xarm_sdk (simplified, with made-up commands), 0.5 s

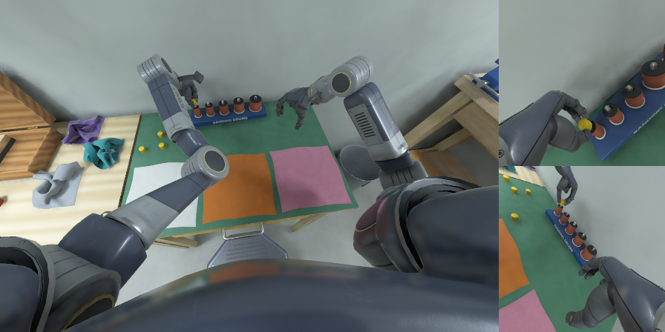R 506 -210 962, 0 1 -100, 87 49 0, 70, tips 15 4 125, 24 89 125, 6 89 125, -10 40 66, -22 39 59. L 692 140 923, 4 -3 -100, -99 14 -5, 12, tips 15 -33 124, 24 -61 125, 7 -60 125, -10 -42 56, -22 -41 51. Base. Head -8 61. Camera 99 -11 1394, 48 -7 -87, -14 -99 0
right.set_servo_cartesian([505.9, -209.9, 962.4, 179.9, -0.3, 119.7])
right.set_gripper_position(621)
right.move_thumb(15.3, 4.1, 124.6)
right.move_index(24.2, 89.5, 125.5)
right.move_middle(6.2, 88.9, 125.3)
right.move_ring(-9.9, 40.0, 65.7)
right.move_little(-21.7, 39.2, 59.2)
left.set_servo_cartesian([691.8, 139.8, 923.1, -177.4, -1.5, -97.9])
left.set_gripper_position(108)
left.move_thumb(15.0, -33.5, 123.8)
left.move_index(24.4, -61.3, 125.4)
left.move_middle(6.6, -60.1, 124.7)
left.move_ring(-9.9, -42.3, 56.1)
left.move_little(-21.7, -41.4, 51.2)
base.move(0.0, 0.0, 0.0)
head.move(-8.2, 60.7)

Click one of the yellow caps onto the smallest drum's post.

right.move_thumb(15.4, 4.2, 124.6)
right.move_index(24.2, 89.6, 125.5)
right.move_ring(-9.9, 40.2, 65.2)
right.move_little(-21.5, 39.2, 59.2)
left.set_servo_cartesian([692.3, 139.6, 912.8, -177.1, -1.5, -98.0])
left.set_gripper_position(0)
left.move_thumb(18.4, -60.9, 112.3)
left.move_index(21.3, -45.4, 119.4)
left.move_middle(5.4, -48.7, 118.9)
left.move_ring(-10.0, -42.5, 55.8)
left.move_little(-21.0, -40.6, 51.8)
base.move(-0.2, 0.1, 0.0)
